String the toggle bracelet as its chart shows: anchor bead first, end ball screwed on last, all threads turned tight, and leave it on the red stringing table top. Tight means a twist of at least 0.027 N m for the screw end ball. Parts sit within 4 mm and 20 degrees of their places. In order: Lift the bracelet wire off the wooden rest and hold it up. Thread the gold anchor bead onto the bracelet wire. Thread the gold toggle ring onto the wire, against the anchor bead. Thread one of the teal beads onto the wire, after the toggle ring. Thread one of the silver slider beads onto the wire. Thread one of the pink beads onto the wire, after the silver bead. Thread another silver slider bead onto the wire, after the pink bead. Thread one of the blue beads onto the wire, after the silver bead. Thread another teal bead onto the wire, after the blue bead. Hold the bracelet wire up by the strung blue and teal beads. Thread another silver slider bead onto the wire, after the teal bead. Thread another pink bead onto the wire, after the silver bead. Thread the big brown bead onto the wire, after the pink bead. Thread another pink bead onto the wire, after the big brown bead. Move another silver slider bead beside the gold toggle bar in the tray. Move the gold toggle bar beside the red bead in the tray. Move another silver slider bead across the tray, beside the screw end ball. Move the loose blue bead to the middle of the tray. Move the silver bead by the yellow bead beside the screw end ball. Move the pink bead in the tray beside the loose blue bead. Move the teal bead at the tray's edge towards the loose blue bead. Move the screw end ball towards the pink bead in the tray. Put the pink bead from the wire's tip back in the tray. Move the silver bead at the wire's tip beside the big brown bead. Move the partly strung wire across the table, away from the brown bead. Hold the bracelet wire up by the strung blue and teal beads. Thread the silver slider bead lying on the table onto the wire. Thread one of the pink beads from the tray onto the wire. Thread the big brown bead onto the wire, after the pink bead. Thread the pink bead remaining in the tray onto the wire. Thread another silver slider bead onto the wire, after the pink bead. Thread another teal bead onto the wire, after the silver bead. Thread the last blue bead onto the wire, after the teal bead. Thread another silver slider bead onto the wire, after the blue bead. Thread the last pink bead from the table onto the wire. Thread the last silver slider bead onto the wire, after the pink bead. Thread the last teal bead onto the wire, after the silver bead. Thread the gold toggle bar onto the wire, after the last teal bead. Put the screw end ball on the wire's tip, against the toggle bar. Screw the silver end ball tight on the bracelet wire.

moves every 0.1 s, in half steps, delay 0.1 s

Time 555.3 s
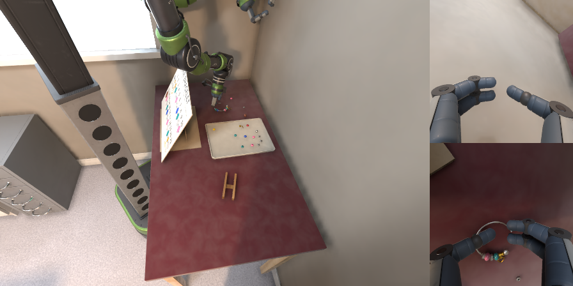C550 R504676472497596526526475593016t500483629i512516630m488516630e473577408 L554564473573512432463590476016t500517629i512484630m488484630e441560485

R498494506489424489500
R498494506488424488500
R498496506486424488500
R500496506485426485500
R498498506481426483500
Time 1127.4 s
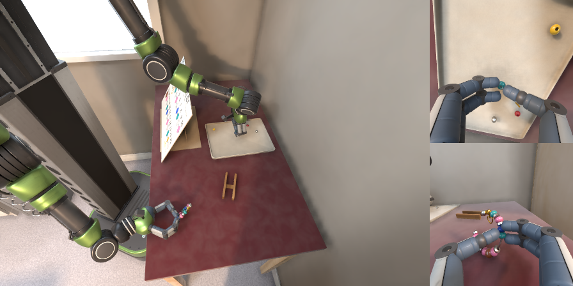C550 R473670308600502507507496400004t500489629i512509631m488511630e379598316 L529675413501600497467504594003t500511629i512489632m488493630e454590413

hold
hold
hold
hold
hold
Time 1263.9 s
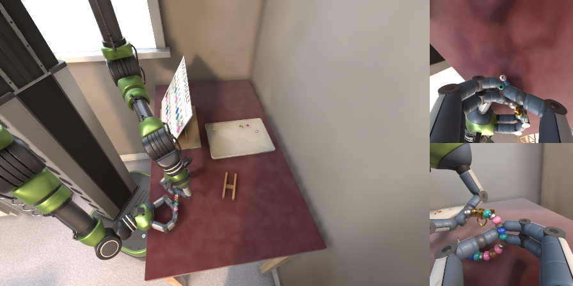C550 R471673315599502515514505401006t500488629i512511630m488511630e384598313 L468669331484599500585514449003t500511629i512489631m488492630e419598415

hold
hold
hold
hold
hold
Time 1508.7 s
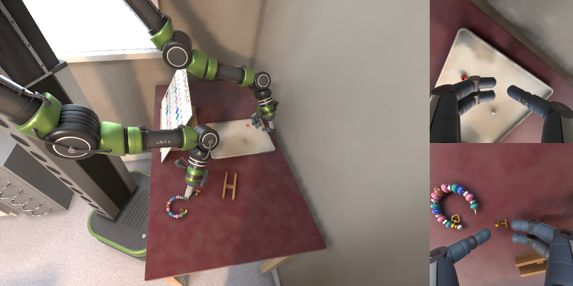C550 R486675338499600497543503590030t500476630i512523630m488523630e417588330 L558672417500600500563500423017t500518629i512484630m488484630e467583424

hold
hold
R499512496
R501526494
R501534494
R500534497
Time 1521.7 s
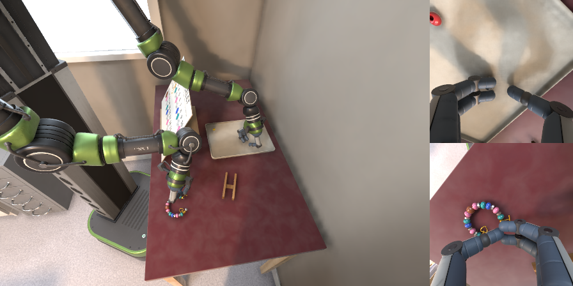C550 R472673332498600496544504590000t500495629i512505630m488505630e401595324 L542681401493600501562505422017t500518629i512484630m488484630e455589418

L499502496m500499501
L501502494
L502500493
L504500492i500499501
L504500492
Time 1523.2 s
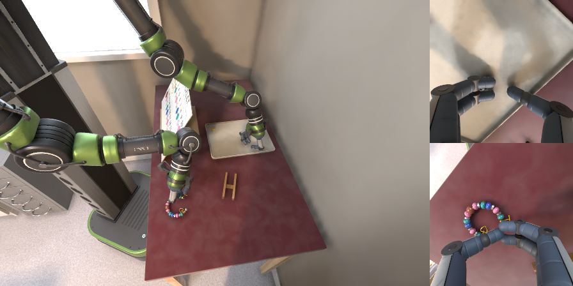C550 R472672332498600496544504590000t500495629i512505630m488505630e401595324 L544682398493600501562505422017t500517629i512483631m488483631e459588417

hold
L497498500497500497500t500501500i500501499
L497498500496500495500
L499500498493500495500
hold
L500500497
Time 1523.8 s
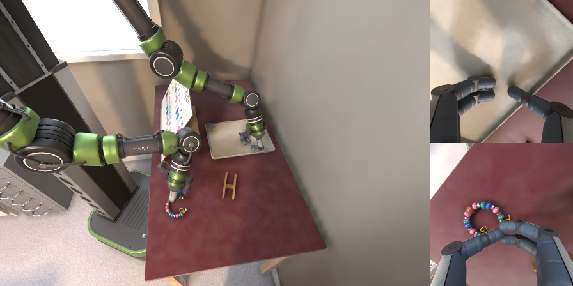C550 R472673332498600497544504590000t500495629i512505630m488505630e401595324 L544682398494600499562503422017t500518629i512484630m488483631e458588417

L500500497
L500500497500500500500i500500501
hold
hold
hold
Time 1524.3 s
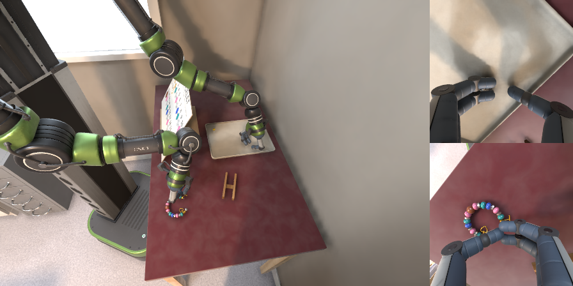C550 R472672332498600497544504590000t500495629i512505630m488505630e401595324 L544682397495600498562502422017t500518629i512484630m488483631e458588417

Li500499501
hold
hold
L496496498
L496492498
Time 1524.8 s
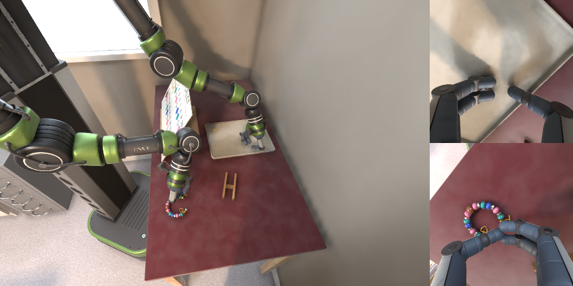C550 R472672332498600497544504590000t500495629i512505630m488505630e401595324 L544682397495600498562502422017t500518629i512484631m488483631e458588417

L496486498
L499478498
L499474498502502499500
L499480498511516501500i500500499
L497486497521532501500
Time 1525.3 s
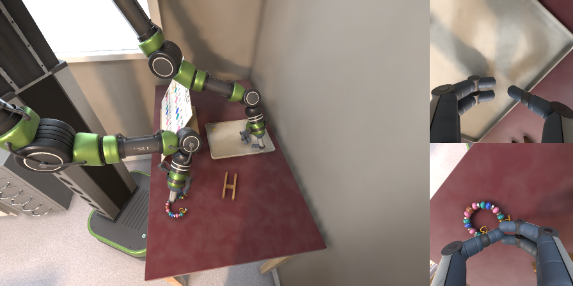C550 R472672332498600496544504590000t500495629i512505630m488505630e401595324 L544679397495600498562502421018t500518629i512483631m488483631e457589417

L499492496532548502500
L498496494538558503500
L498496494538566503500
L496496495538570503500
L495496497535572505500
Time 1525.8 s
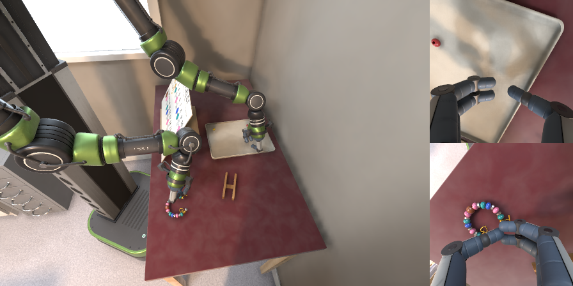C550 R472673332498600496544504590000t500495629i512505630m488505630e401595324 L544678397496598518537518409018t500518629i512483630m488483631e460587414

L496496495532572505500
L496498498531574506500
L497498497528574506500
L494498499525576506500
L493498498522576505500
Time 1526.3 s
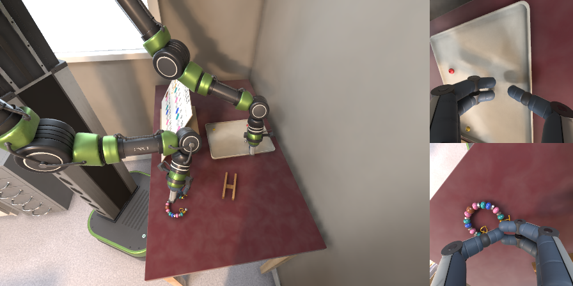C550 R472672332498600496544504590000t500495629i512505630m488505630e401595324 L544678397507592538491539408018t500518629i512483630m488483631e464584409

L494498499519576508500
L494498499518576509500
L494498499516578510500
L496498501515578509500
L496498501512578508500
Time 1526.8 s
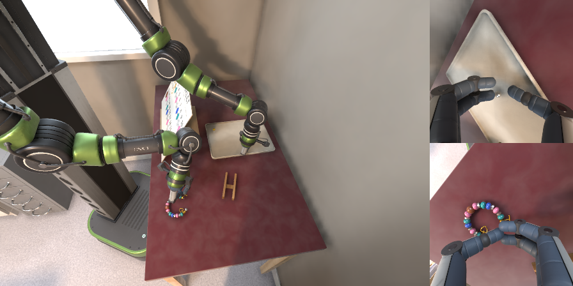C550 R472672332498600497544504590000t500495629i512505630m488505630e401595324 L544678397524587542447548430018t500518629i512483630m488483631e464584407

L496498501509578511500
L495498504507578512500
L495496504507578512500
L497496505504578512500
L497496503503578513500
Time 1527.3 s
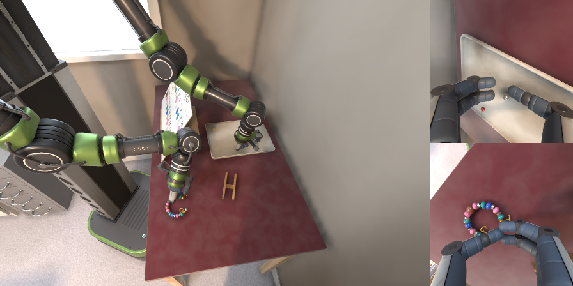C550 R472672332498600497544504590000t500495629i512505630m488505630e401595324 L544677397538587531417547469018t500518629i512483630m488483631e461585407

L498496504501578514500
L497498505501578514500
L498496507498578514500
L498496507498578514500
L499496506498580514500
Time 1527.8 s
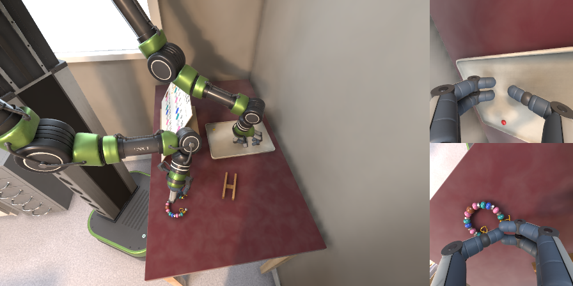C550 R472673332498600497544504590000t500495629i512505630m488505630e401595324 L544677398541591511409539516018t500518629i512483630m488483631e460586409

L498496504498580514500
L499496506497580515500
L498496507496578514500
L498496507496578514500
L497496505497578512500
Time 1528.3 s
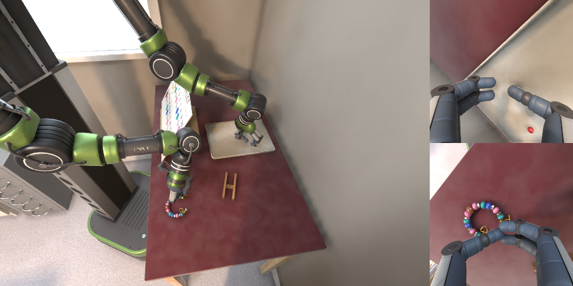C550 R472672332498600497544504590000t500495629i512505630m488505630e401595324 L544677398532594489426532559018t500518629i512483630m488483631e461586411

L498494507497578512500
L497496505499580511500
L495496507498580510500
L495496507499580508500
L495496507501580507500
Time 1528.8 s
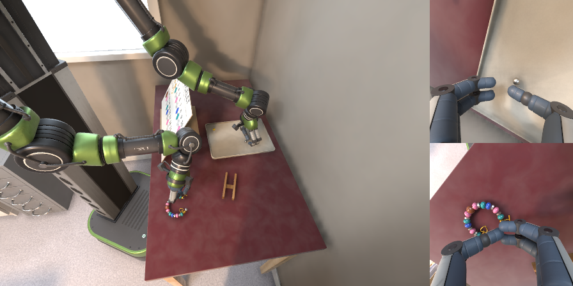C550 R472672332498600497544504590000t500495629i512505630m488505630e401595324 L544677399514596475463529588018t500518629i512483630m488483631e463585412

L495496507502580506500
L493498508504580502500
L492498506507578499500
L489500506512578496500
L490498503515574493500
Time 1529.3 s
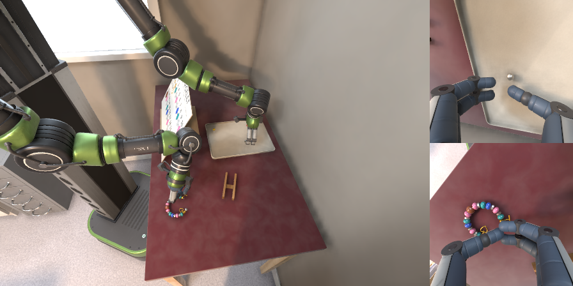C550 R472673332498600496544504590000t500495629i512505630m488505630e401595324 L543677401497596473511527595018t500518629i512483630m488483631e463585412

L491500505512556493500
L494498502
hold
hold
hold
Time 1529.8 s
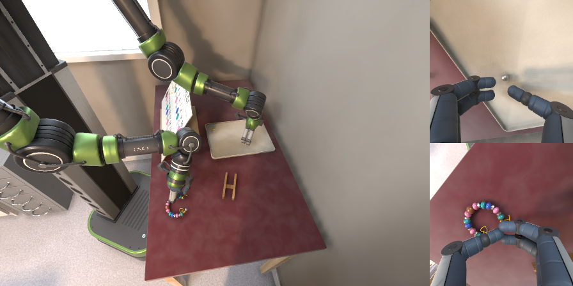C550 R472672332498600497544504590000t500495629i512505630m488505630e401595324 L542677402492598481544520588018t500518629i512483630m488483631e459587412

hold
L494500499509520495500
L492502499517540489500
L492502499523548487500
L493502498522540485500
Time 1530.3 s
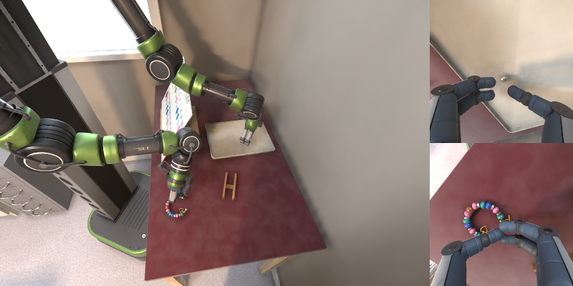C550 R472673332498600496544504590000t500495629i512505630m488505630e401595324 L541677402493599487554515583018t500518629i512483630m488483631e457588412

L496500498515526490500
hold
hold
L497500500
hold
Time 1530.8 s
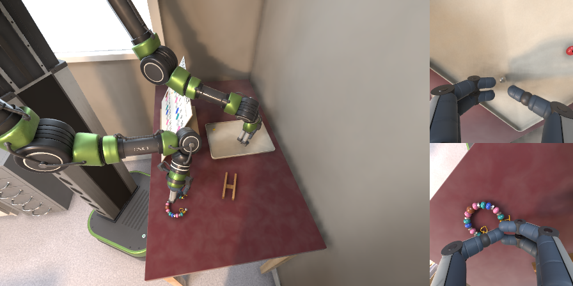C550 R472673332498600497544504590000t500495629i512505630m488505630e401595324 L541677402496600496566505575018t500518629i512483630m488483631e453590411

hold
L496508501
L496516501
L497520503
L497520503
L498514501
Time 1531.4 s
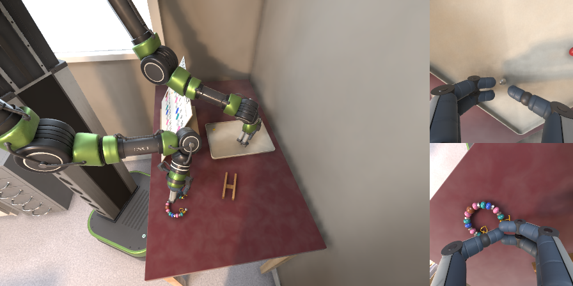C550 R472672332498600497544504590000t500495629i512505630m488505630e401595324 L541679402497600496567505574018t500518629i512483630m488483631e453590411

hold
L497504500
hold
hold
L498504501
L498506501t500496500i500504500m500505500
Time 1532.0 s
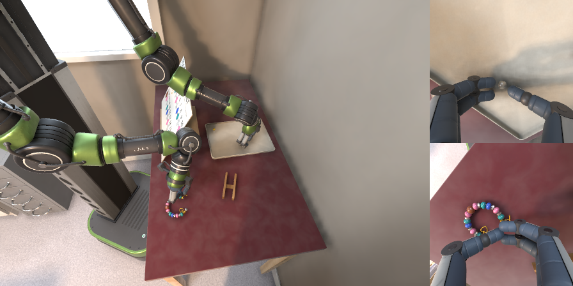C550 R472673332498600497544504590000t500495629i512505630m488505630e401595324 L541681402497600496567505574018t500518629i512483630m488483631e454589410

Lt500495500i500505500
Lt500495500m500506499
L500502500t500496500i500505500m500506499
Lt500496500i500505500m500505499
Lt500500501i500500501m500505500
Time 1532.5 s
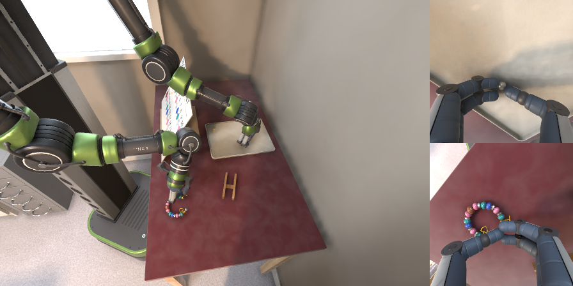C550 R472672332498600497544504590000t500495629i512505630m488505630e402595324 L541682402497600496567505574006t500512629i512488631m488490630e455589410

L498502501i500499500m500504501
Lt500499500i500502499m500499500
Lt500497499i500504498m500500499
Lt500497498i500505498
Lm500501499
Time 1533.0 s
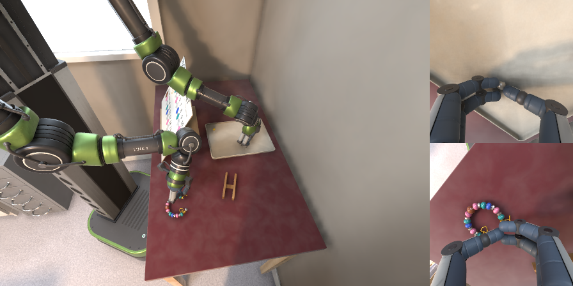C550 R472672332498600497544504590000t500495629i512505630m488505630e402595324 L541682402497600496567505574003t500511629i512488631m488493630e455589410

L497502500
Lt500498499
L497504500
hold
L498500501
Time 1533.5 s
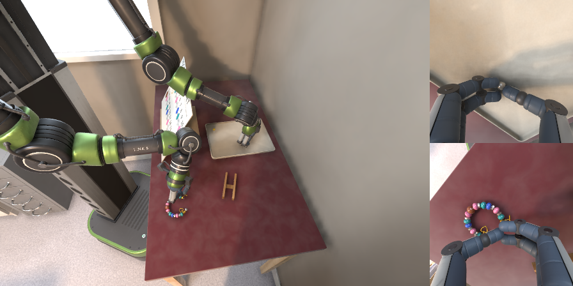C550 R472672332498600497544504590000t500495629i512505630m488505630e402595324 L541682402497600496567505574002t500510628i512489631m488494629e455589410

L498494501
L498488501
L498480501
L497472500
L497468500
L497474500
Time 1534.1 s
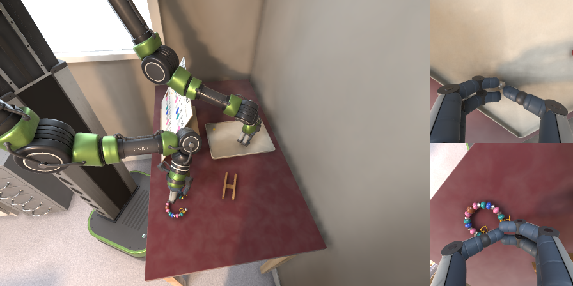C550 R472673331498600497544504590000t500495629i512505630m488505630e401595324 L541680402497600496567505574002t500511628i512489631m488494629e454590411

hold
hold
hold
hold
hold
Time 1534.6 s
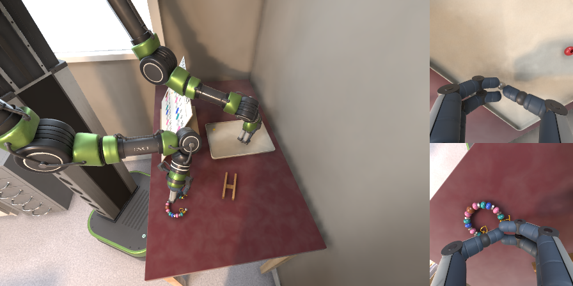C550 R472672332498600497544504590000t500495629i512505630m488505630e401595324 L541677402497600496567505574002t500511628i512489631m488494629e452590411

R508502488502512496500t500499500i500500499m500499500
R522506472504526492500t500495500i500505500m500504500 L497496500
R546518445504544489500t500490501i500510501m500510501 L498492494504496502500
R566528422504558486500t500489501i500511501m500511501 L496488485505492503500
R577530405506570488500 L491484456508486507500
R577526397505576491500m500504500 L482486427509480511500
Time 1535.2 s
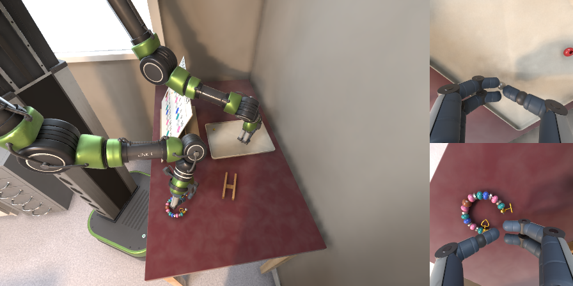C550 R478675326502600498560500580009t500487629i512513631m488512631e406593323 L541676402496600497565505575002t500511628i512489631m488494629e453590410

R568516399507580492500 L472490404509478511500
R560506406506582495500 L463494394509478511500
R549494417507582497500 L455498393508480509500
R542486428506582498500 L446500394506482508500
R534478440507582499500 L441504398505484506500
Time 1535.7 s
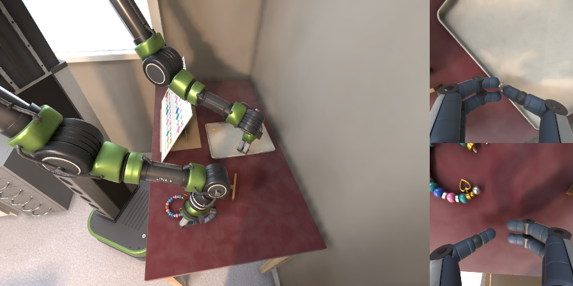C550 R490678309507600500589494545017t500483630i512517631m488516631e424586316 L537675388490600501556504583002t500511628i512489631m488494629e458586402

R530476448507582499500 L434506402505484506500
R525472457508582501500 L432506406505484503500
R521472462507582502500 L427508409505484503500
R521472468508582504500 L423508413503486503500
R519474472507582502500 L418508414503486503500
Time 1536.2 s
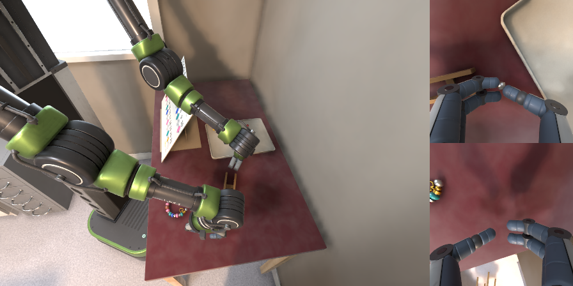C550 R498674297507600501599493487017t500483630i512517631m488516631e434579307 L524676367487599504545502589002t500511628i512489631m488494629e458583392

R518476478507582502500 L415508420501486502500
R516478482505582503500 L412508422501486502500
R517480486507582505500 L410506426500486500500
R517484489507582505500 L407506429500486500500
R517488492505582503500 L405506430500486500500
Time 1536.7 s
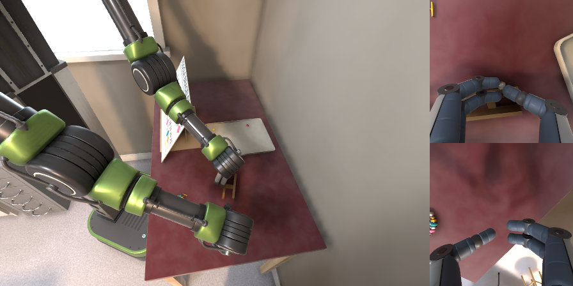C550 R502670293506600501578496437017t500483630i512517631m488516631e436576301 L509678351485599504537501593002t500511628i512489631m488494629e454582385

R513490494505582503500 L404508431500486500500
R513492494504582505500 L403508434499486498500
R513496497503582503500 L403508434497486497500
R513498497501582504500 L403510437495482494500
R510502500501582504500 L407514441494482492500
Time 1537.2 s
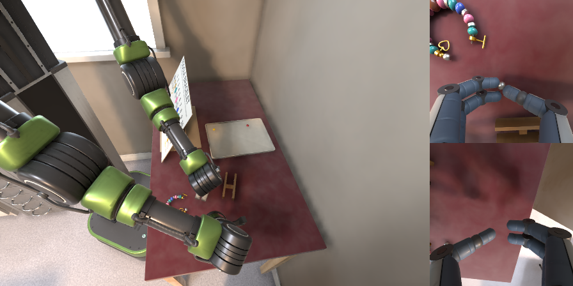C550 R505669291503600501534500406017t500483630i512517631m488516631e434578298 L491680337487599503528501596002t500511628i512489631m488494629e447583379

R510502500501582504500 L428514458494484492500
R507504502501580504500 L453512474494488492500t500499500i500505497
R505504503500568503500 L476506489495492497500
R503504503498554501500
R501502504500534500500
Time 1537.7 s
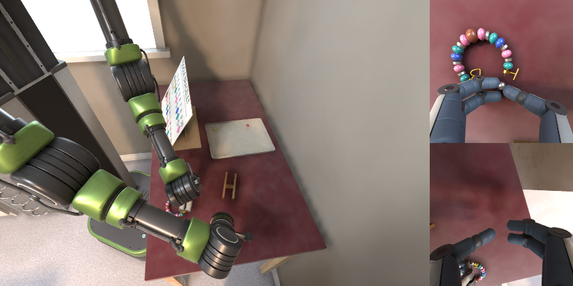C550 R507670291500600501482501402017t500483630i512517631m488516631e427582300 L478682329492600499519503598003t500511629i512489630m488494629e441584378

hold
R498498501
hold
hold
hold
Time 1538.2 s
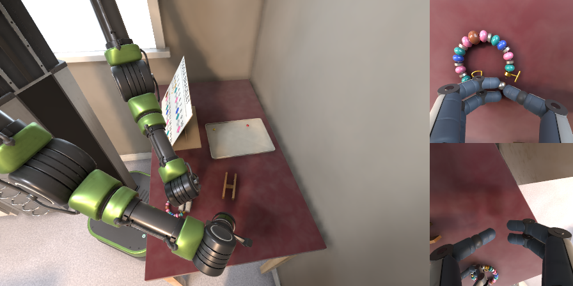C550 R507670291500600501468501405017t500483630i512517631m488516631e425584300 L478682329491600498518504598003t500511629i512489630m488494629e441584378

hold
hold
R498498504 L500500503
L501500504
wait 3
R500498503 L498500504499506498500
L495500507497510500500
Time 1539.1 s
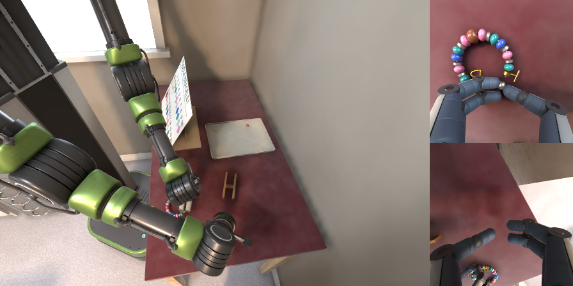C550 R507670291500600501468501405017t500483630i512517631m488516631e424584301 L478683329491600498518504598003t500511629i512489630m488494629e441584378

L492500506t500497499i500504499
L491500508
hold
hold
L497500503
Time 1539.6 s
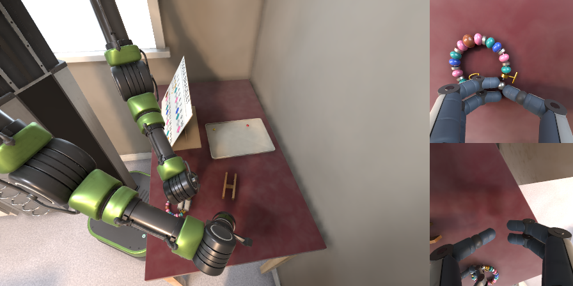C550 R507670291500600501468501405017t500483630i512517631m488516631e425584301 L477683330491600497522505597002t500511629i512489631m488494629e439586380

hold
L497500503
hold
hold
L497500503503500503500
L495500504504500505500
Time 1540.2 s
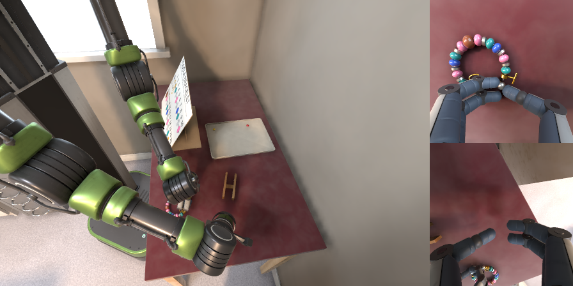C550 R507670291500600501468501405017t500483630i512517631m488516631e425584301 L477683330491600497522505597002t500510629i512489631m488494629e439586381

L494500505505500506500
L494500505503500507500
L494500505500500510500
L494498505498502514500
L494498505495502519500
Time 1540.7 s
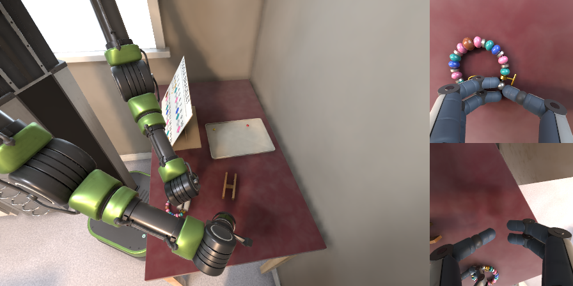C550 R507670291500600501468501405017t500483630i512517631m488516631e425584301 L476683330487599499522504597002t500510629i512489631m488494629e441585379

L495498504493502523500i500505497
L497498503492502525500
L497498503492502522500
L498498501493502516500
hold
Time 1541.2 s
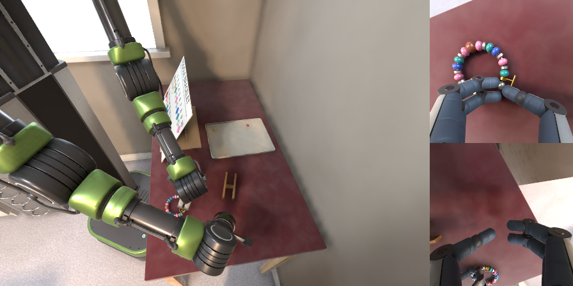C550 R507670291500600501468501405017t500483630i512517631m488516631e425584301 L475683330474596496522511597001t500510629i512489631m488494629e444583378

hold
hold
hold
hold
hold
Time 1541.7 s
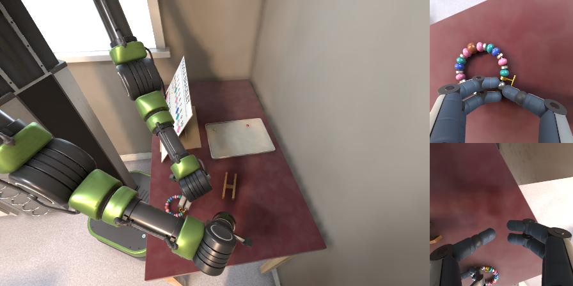C550 R507670291500600501468501405017t500483630i512517631m488516631e425584301 L475682330470595494522513597001t500510629i512489631m488494629e446583378

hold
hold
hold
L500500503500500497500
L501500502502498493500
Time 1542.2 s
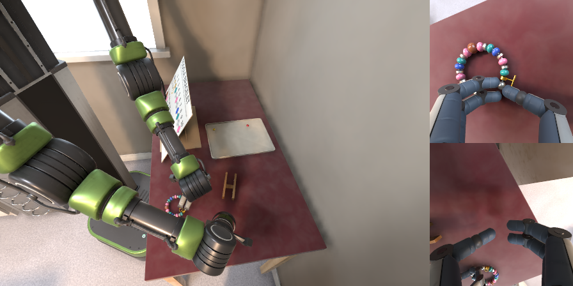C550 R507670291500600501468501405017t500483630i512517631m488516631e425584301 L475682330470595494522513597002t500510629i512489631m488494629e446582378

L503500500503498485500
L504500499507498477500
L502502499506498472500
L502502499504498473500
L500502500503498482500
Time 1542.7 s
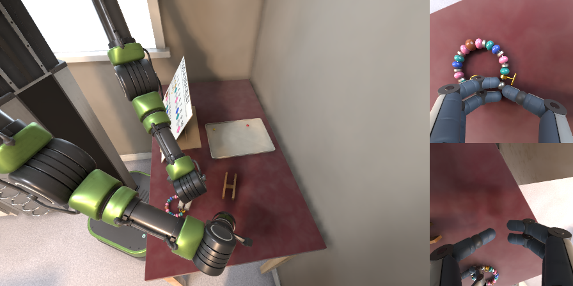C550 R507670291500600501468501405017t500483630i512517631m488516631e425584301 L476683330479598496522509597001t500510629i512489631m488494629e443584378

hold
hold
hold
L500500503499500498500
hold
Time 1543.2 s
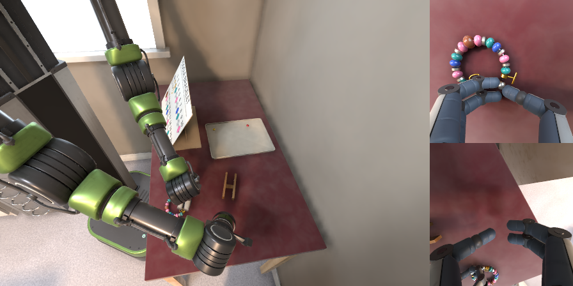C550 R507670291500600501468501405017t500483630i512517631m488516631e425584301 L477683330487599498522505597001t500510629i512489631m488494629e441585379

hold
hold
hold
hold
L497502503500498497500
L497504503502498496500
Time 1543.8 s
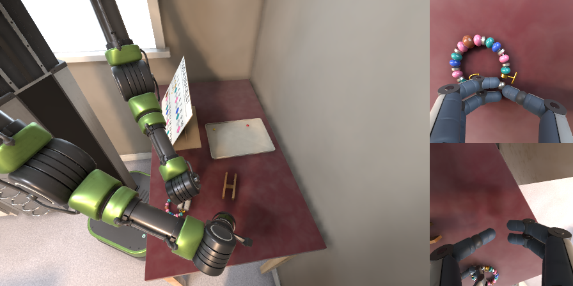C550 R507670291500600501468501405017t500483630i512517631m488516631e425584301 L477683330488599497522506597001t500510629i512489631m488494629e440585380

L495504504
L494502505500498497500
hold
L494502505
L492502506
